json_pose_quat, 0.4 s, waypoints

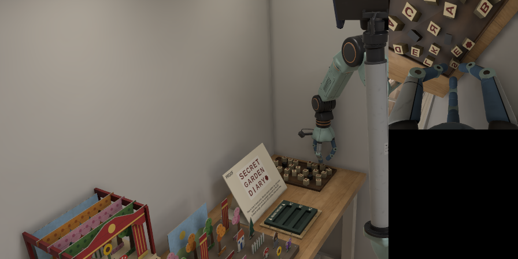R 493 -65 64, 0 0 -100, 52 -85 0, 26, tips 0 -21 146, 18 11 146, -18 10 146. Base. Camera -822 1017 943, 86 -33 -39, -40 -91 -10
{"arm": {"position": [0.493, -0.065, 0.064], "rotation": [0.002, -0.963, -0.270, 0.001], "gripper": 0.026, "thumb": [0.000, -0.021, 0.146], "index": [0.018, 0.011, 0.146], "middle": [-0.018, 0.010, 0.146]}, "base": [0.000, 0.000, 0.000]}

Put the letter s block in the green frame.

{"arm": {"position": [0.494, -0.065, 0.043], "rotation": [0.002, -0.965, -0.261, 0.001], "index": [0.018, 0.011, 0.147], "middle": [-0.018, 0.011, 0.147]}}
